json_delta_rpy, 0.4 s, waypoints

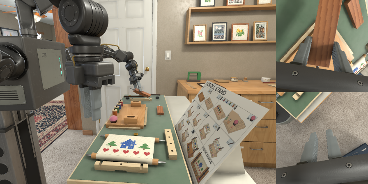R 400 -399 264, -1 0 -100, 79 -61 0, 18. L 557 359 132, 24 -44 -86, 42 -76 50, 39. Base. Camera 490 -741 399, 5 97 -24, 100 -6 -1

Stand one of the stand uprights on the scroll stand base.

{"right": {"position": {"x": 0.0, "y": 0.2, "z": 0.1}}, "left": {"position": {"x": -8.2, "y": -21.6, "z": 38.8}, "rotation": {"roll": -12.5, "pitch": 18.2, "yaw": 10.4}, "grip": 0.00}}
